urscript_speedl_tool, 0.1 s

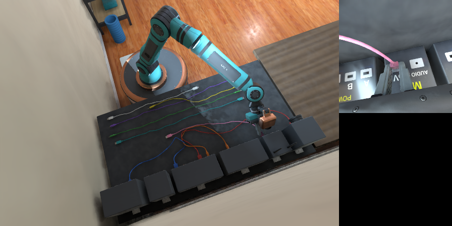R 367 1082 322, 24 65 -72, 95 1 32, 15. Camera 1133, -10 92 38, 99 11 0

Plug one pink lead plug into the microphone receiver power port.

speedl(in_tool([-0.013, -0.002, 0.018, 0.00, 0.00, 0.00]), a=5)
rq_move(255)
